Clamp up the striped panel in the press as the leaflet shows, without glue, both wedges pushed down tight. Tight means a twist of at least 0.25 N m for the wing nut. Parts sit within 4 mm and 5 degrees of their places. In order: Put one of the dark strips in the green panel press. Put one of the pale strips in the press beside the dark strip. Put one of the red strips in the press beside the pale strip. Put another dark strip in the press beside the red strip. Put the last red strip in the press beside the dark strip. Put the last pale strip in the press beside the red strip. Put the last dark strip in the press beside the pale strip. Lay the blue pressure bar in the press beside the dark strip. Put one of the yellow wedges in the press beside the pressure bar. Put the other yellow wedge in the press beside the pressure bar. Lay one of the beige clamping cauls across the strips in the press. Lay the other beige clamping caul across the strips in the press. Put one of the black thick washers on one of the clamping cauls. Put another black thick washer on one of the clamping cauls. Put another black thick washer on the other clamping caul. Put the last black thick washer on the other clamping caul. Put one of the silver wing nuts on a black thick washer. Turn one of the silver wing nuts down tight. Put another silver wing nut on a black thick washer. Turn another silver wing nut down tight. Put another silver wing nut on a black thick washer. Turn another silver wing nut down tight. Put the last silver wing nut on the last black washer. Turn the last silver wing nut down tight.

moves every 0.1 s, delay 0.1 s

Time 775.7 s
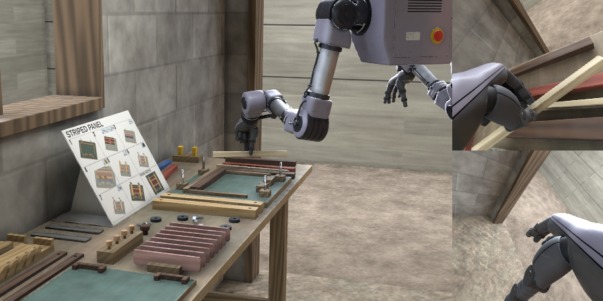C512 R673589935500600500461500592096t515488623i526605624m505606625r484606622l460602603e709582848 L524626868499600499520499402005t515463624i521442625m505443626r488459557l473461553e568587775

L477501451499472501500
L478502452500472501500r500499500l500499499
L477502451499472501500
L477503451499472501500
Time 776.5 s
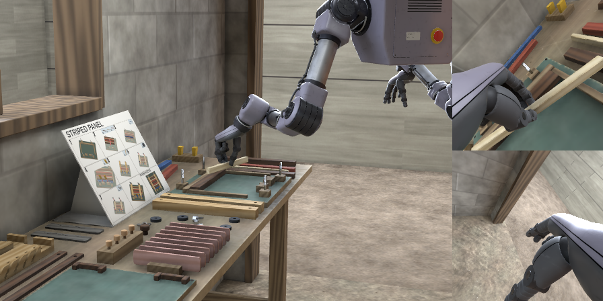C512 R673589935500600500461500592096t515488623i526605624m505606625r484606622l460602603e709582848 L504627826499600497587500451005t515463624i521442625m505443626r488457556l472460551e557573739

L491513481499489500500
L496513491499494500500
L499506497
hold
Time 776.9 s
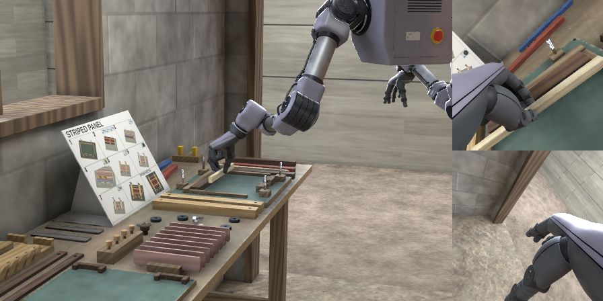C512 R673589935500600500461500592096t515488623i526605624m505606625r484606622l460602603e709582848 L500632816499600496595499469005t515463624i521442625m505443625r488457556l472460551e555570735

hold
hold
hold
hold
L500500501
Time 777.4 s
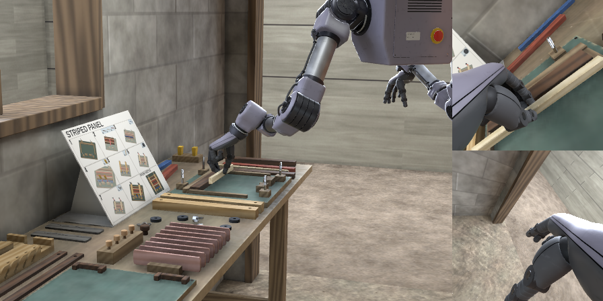C512 R673589935500600500461500592096t515488623i526605624m505606625r484606622l460602603e709582848 L499632816499600495595499470005t515463624i521442625m505443625r488457556l472460551e555570735

hold
hold
hold
L501505499500501500500
L502510500500503500500
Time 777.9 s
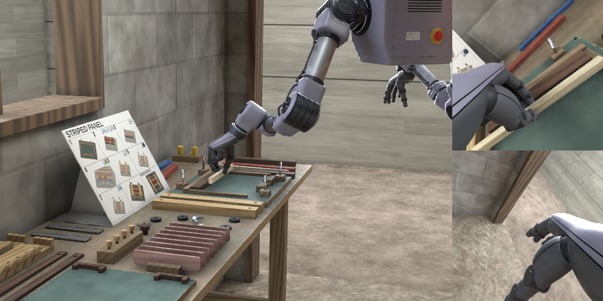C512 R673589935500600500461500592096t515488623i526605624m505606625r484606622l460602603e709582848 L499632816499600495595499470005t515463624i521442625m505443625r488457556l472460551e555571735

L502511501500503500500
L502509502501502501500
L501506503
L501504503501500500500
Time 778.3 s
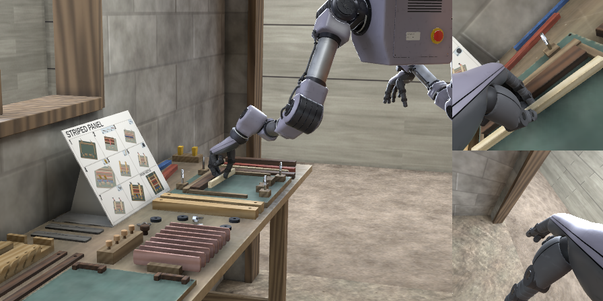C512 R673589935500600500462500592096t515488623i526605624m505606625r484606622l460602603e709582848 L500636816498600496594500466005t515463624i521442625m505443625r488457556l472460551e558572736

L500503502503500499500
L500504501504500498500
hold
L501501501
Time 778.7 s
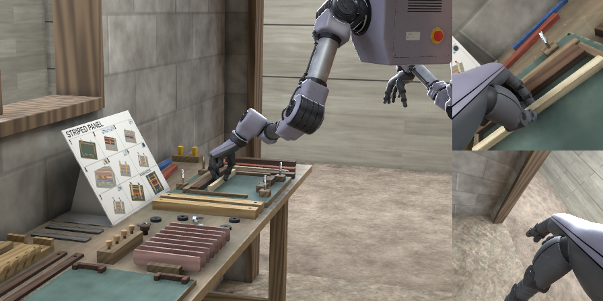C512 R673589934500600500461500592096t515488623i526605624m505606625r484606622l460602603e709582848 L500638816500600499594500466005t515463624i521442625m505443626r488457556l472460551e559572736

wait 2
Lt504473488i499515494m500514493
L501500502501500501500t501491497i500505498m500505498
L502499501503499508500t500501500i500499500m500499500
L503498499505499515500
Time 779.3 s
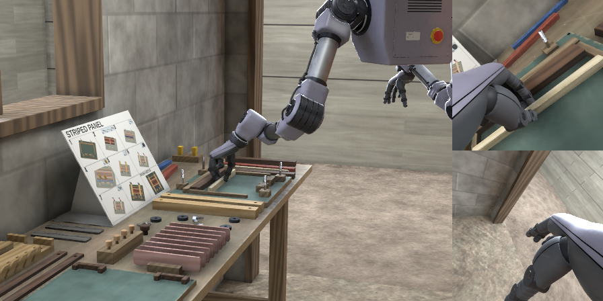C512 R673589935500600500461500592096t515488623i526605624m505606625r484606622l460602603e709582848 L500638816499600500594500466006t515463624i521442625m505443626r488457556l472460551e559572736

L505498498506499517500i500499500m500499500
L505499497507499518500t500500499i500499500
L505499497507498518500t500502500i500497500m500497500
L504500497506499516500t500507500i501493500m500494499r500501503l500501502
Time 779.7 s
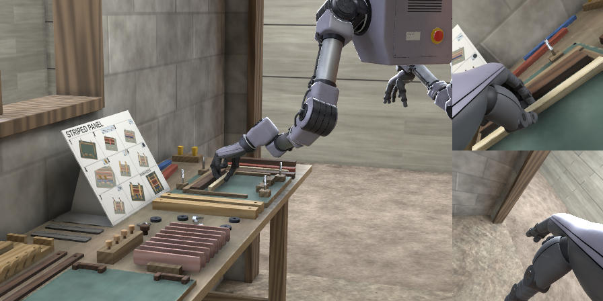C512 R673589935500600500462500592096t515488623i526605624m505606625r484606622l460602603e709582848 L501637816475597508591526469010t515466624i522440626m505440626r488457556l472460551e569574734

L495501501504500510500t500510500i501491500m500491499r500502506l500501504
L485501504t500510500i501491500m500491500r500503507l500501505
L481499507501500501500i500495500m500494500r500501506l500501505
L483499506i500499500r500500504l500501504
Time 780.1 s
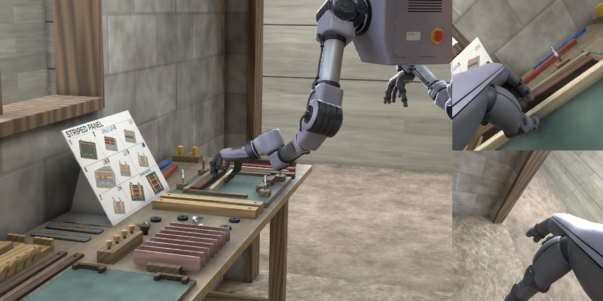C512 R673589935500600500462500592096t515488623i526605624m505606625r484606622l460602603e709582848 L498637816461591513587541472028t515474624i522431626m505432625r489459561l473461554e571575734

L487500504t501500500r500500503l500501504
L490500502
L494500502
hold
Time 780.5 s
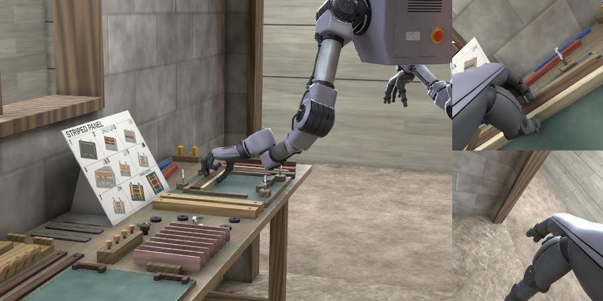C512 R673589935500600500461500592096t515488623i526605624m505606625r484606622l460602603e709582848 L492637818460591513586542472032t515477624i523430626m505429625r489460566l473462559e566575737

L503497499t500498500
L506494498
L506495498
hold
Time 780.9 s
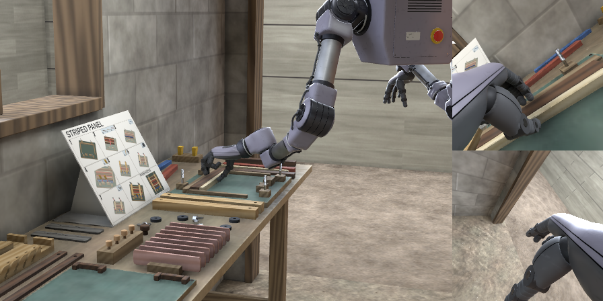C512 R673589935500600500461500592096t515488623i526605624m505606625r484606622l460602603e709582848 L493636818460591513586542472032t515477625i523430626m505429625r489460566l473462560e566575736

hold
hold
L494490505499499498500m500501500
L485481511498498496500
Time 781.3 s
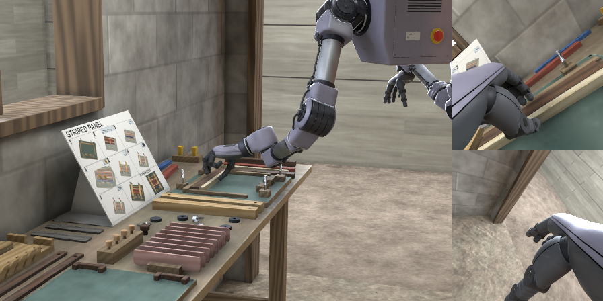C512 R673589935500600500461500592096t515488623i526605624m505606625r484606622l460602603e709582848 L494635818461591513587541472032t515476625i523430626m505429625r489460566l473462560e567574735

L471484523498497493500
L460492532497496490500
L454496537496496489500
L451497539496495488500
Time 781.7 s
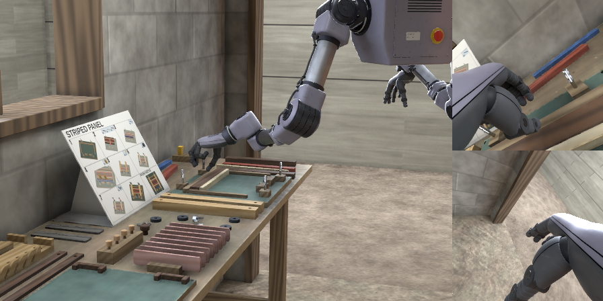C512 R673589935500600500462500592096t515488623i526605624m505606625r484606622l460602603e709582848 L480630829472596508592529475031t515476625i523430626m505430625r489460566l473462560e557576745

L452499538497495488500
L454500537497495488500
L458502534497496490500
L463503530498496491500
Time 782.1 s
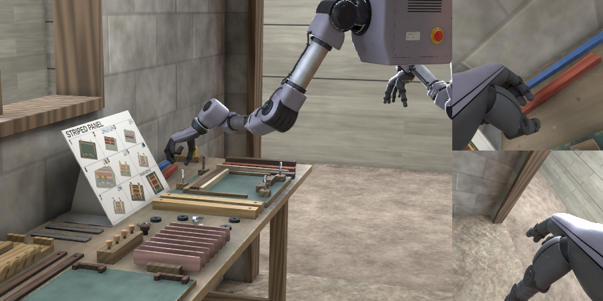C512 R673589935500600500462500592096t515488623i526605624m505606625r484606622l460602603e709582848 L460630845490599502598510481031t515476625i523430626m505430625r489460566l473462560e543577772

L470503524498497493500
L478502517499498495500
L489502509499498498500
hold
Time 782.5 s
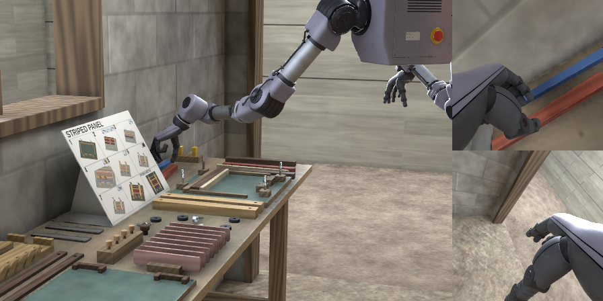C512 R673589935500600500462500592096t515488623i526605624m505606625r484606622l460602603e709582848 L449631854500600500599500484031t515476625i523430626m505430625r489460566l473462560e535571796

L500501500500500500500
hold
hold
L500508499
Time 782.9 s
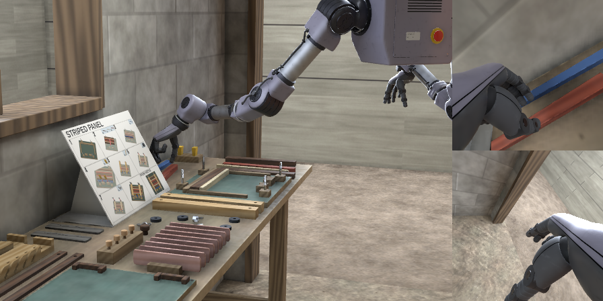C512 R673589935500600500461500592096t515488623i526605624m505606625r484606622l460602603e709582848 L449631854500600500599500485031t515476625i523430626m505430625r489460566l473462560e535570798

L501517499500501501500
L501521499
L500522499
L499518500
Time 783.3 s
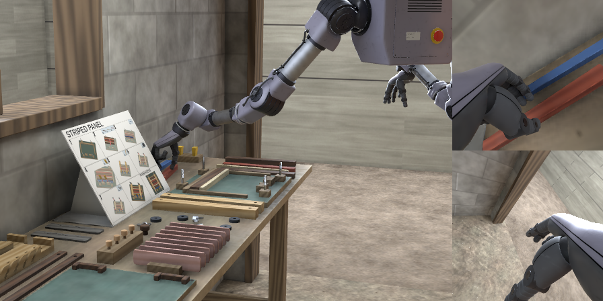C512 R673589935500600500462500592096t515488623i526605624m505606625r484606622l460602603e709582848 L449639854500600500599500484031t515476625i523430626m505430625r489460566l473462560e536570800

L500512501
L500507500
hold
hold
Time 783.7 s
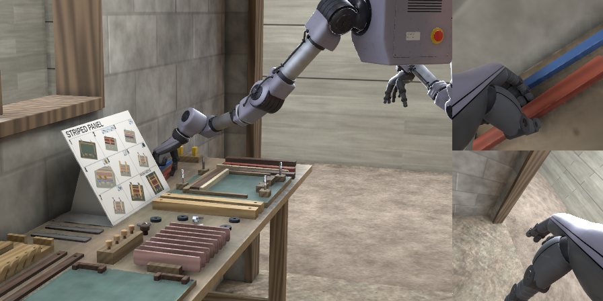C512 R673589935500600500461500592096t515488623i526605624m505606625r484606622l460602603e709582848 L449643854500600500599500484031t515476625i523430626m505430625r489460566l473462560e536568805

hold
hold
hold
L500500499
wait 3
Lt500496500i500504500m500503500
Lt500495500i499506500m500505500
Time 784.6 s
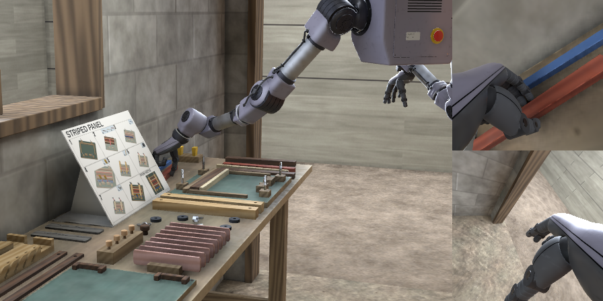C512 R673589935500600500461500592096t515488623i526605624m505606625r484606622l460602603e709582848 L449643854500600500599500484031t515476625i523430626m505430625r489460566l473462560e536568804

Lt500495500m500505500
Lt500495500i499506500m500505500
Lt500494499i500504499m500503499
Lt502480493i499510496m500508496r500500498l500500498
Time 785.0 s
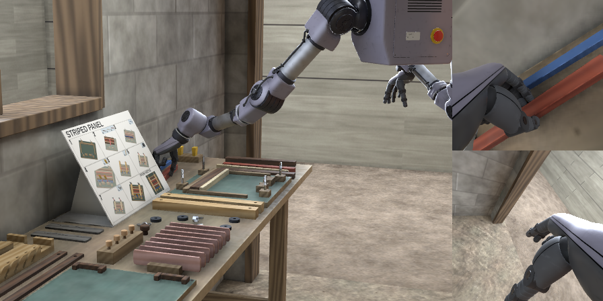C512 R673589935500600500461500592096t515488623i526605624m505606625r484606622l460602603e709582848 L448643854499600500599501484023t515473625i522435626m505435626r489460566l473462560e536568804

Lt503467487i499516494m500514493r500500497
Lt504464484i499518493m500516492l500500497
L500491500i498519493m500517492r500500497
L500477500r500500497l500500498
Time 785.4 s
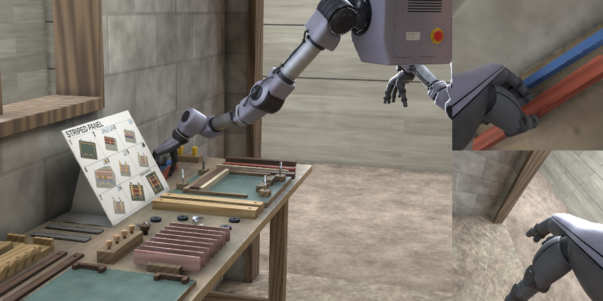C512 R673589935500600500461500592096t515488623i526605624m505606625r484606622l460602603e709582848 L449643854500600500599500484020t514470624i522436625m505435625r489460563l473462557e536568804

L500462499l500500498
L501451498r500500497l500500498
L511454491500501500500
L528468480499502500500t505466485r500499497l500499498
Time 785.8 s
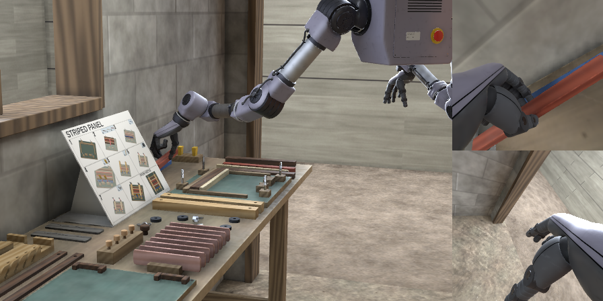C512 R673589935500600500461500592096t515488623i526605624m505606625r484606622l460602603e709582848 L449625853499600500599501484020t515470624i522436625m505435625r489460560l473462555e535570795

L542481470499503499500
L548491466499504499500
L548496466499504499500r500499498l500499498
L548498466499504499500
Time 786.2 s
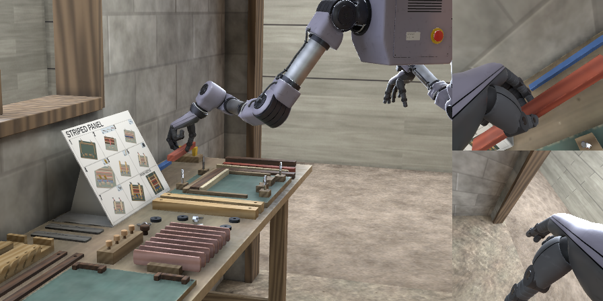C512 R673589935500600500461500592096t515488623i526605624m505606625r484606622l460602603e709582848 L467618840498600499598502479020t515470624i522436625m505435625r488459557l473461553e537573770

L548500465499504499500
L547502465499504499500
L548503466499504499500
L548504466499503499500
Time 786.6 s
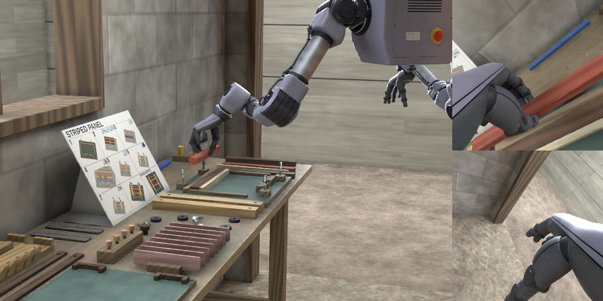C512 R673589935500600500461500592096t515488623i526605624m505606625r484606622l460602603e709582848 L488618825498600497596501473020t515470624i522436625m505435625r488458556l472460551e542568745

L540511471499503500500
L528523479
L516530489499501499500
L506528496
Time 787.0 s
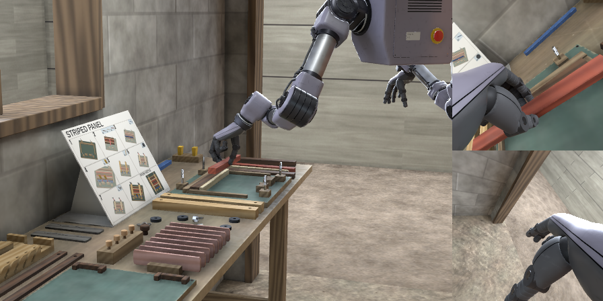C512 R673589935500600500461500592096t515488623i526605624m505606625r484606622l460602603e709582848 L503625814497600496595501470020t515470624i522436625m505435625r488458556l472460551e553566731

L501520500
L500508500
hold
L500500500
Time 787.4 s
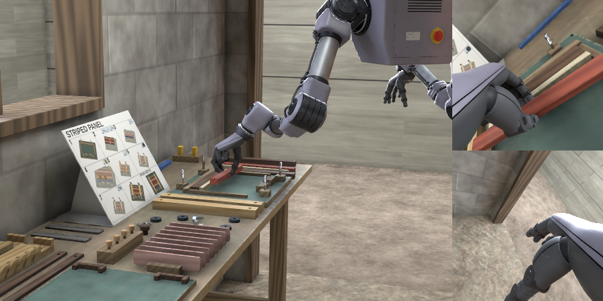C512 R673589935500600500461500592096t515488623i526605624m505606625r484606622l460602603e709582848 L504632813498600495595501470020t515470624i522436625m505435625r488458556l472460551e560571733

hold
L500503500
L500507500501500499500
L500510501
L500510502501500499500
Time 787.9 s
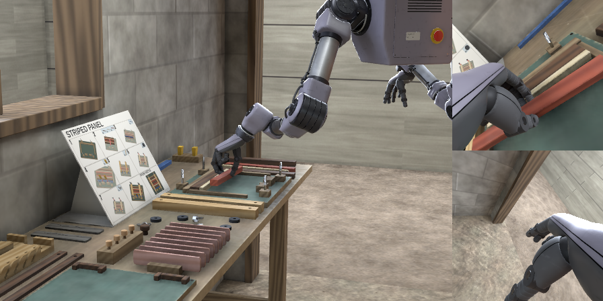C512 R673589935500600500461500592096t515488623i526605624m505606625r484606622l460602603e709582848 L504634814499600496595500470020t515470624i522436625m505435625r488458556l472460551e560571733

L501507503501500499500
L501504503
L501504502502500499500
L500505500503500499500t506466485i498520493m500517493r500499500l500499499
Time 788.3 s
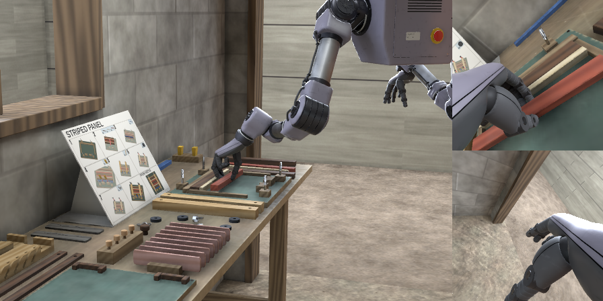C512 R673589935500600500461500592096t515488623i526605624m505606625r484606622l460602603e709582848 L505637815500600497595499470020t515470624i522436625m505435625r488458556l472460551e562573735

L500503499503500499500
L500502500
hold
hold
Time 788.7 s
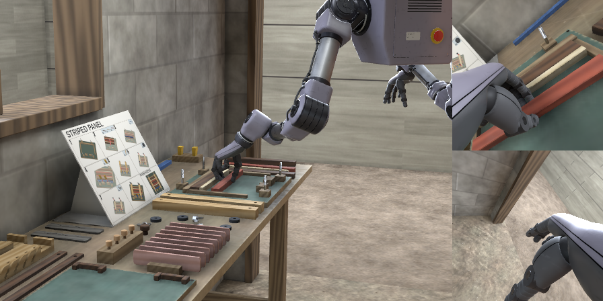C512 R673589935500600500461500592096t515488623i526605624m505606625r484606622l460602603e709582848 L505639814501600501595499470020t515470624i522436625m505436625r488457556l472460551e562572734

hold
Lt503482494i499510497m500509497
L501500500501500502500t499500500i500501500m500501500
L502498500503500508500t500501500i500499500m500499500
L503497499504500515500
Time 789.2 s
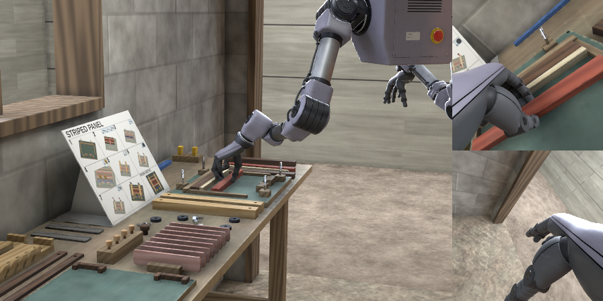C512 R673589935500600500461500592096t515488623i526605624m505606625r484606622l460602603e709582848 L504638815498600502595502470022t515472625i522435626m505435625r488457556l472460550e562572734

L505496498505500518500t501499500i500499500m500499500
L504497498505500517500t500500499i500499500m500499500
L496499501504500511500t500504500i500495500m500495500
L488500504t500506500i501494500m500494500r500502505l500501504
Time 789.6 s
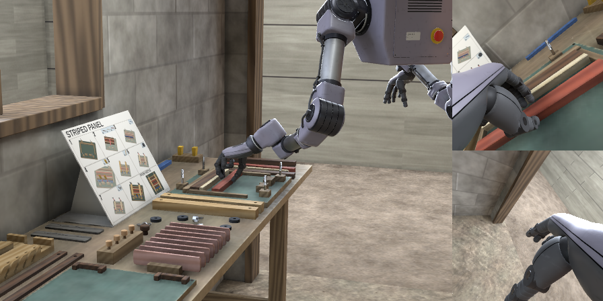C512 R673589935500600500461500592096t515488623i526605624m505606625r484606622l460602603e709582848 L505637814475596508592527471025t515473624i522433626m505433625r488457556l472460550e572574732

L484499505i500496500m500496500r500501505
L485500505r500501505l500501504
L489501503r500501506l500501504
L492500502t500499500l500501504
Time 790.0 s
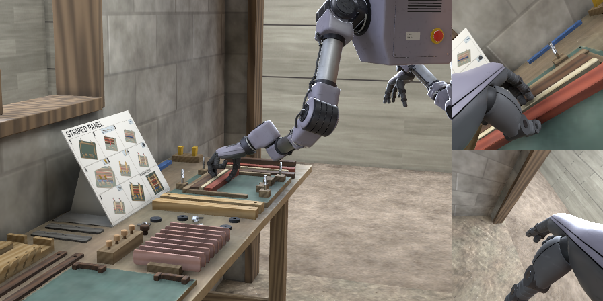C512 R673589935500600500461500592096t515488623i526605624m505606625r484606622l460602603e709582848 L499637816473596509591528471035t515479625i523429626m505428625r488459561l472461555e569574734

L495499502r500501504l500501504
L498499501l500501503
L503497499
L507494497t500497500
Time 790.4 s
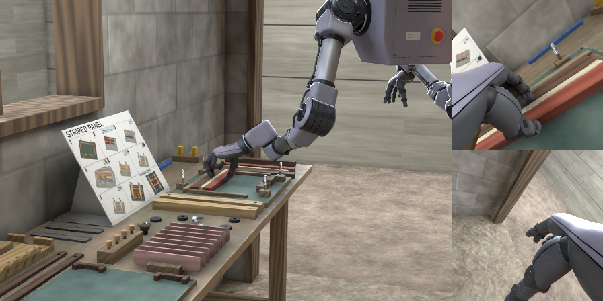C512 R673589935500600500461500592096t515488623i526605624m505606625r484606622l460602603e709582848 L497637817473596509591528471036t515480625i523429626m505429625r489460566l473462559e567574735

L506495498
hold
hold
hold
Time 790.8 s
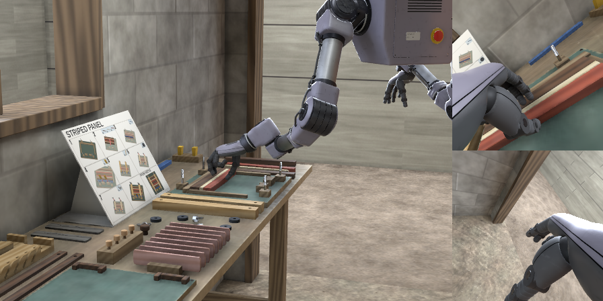C512 R673589935500600500461500592096t515488623i526605624m505606625r484606622l460602603e709582848 L499635816473596509591528471034t515477625i523429626m505429625r489460566l473462560e568573733

L503490506499503500500t500501500i500499500m500499500
L506482515498507499500t500502500
L511485530498514498500
L516493543498520497500
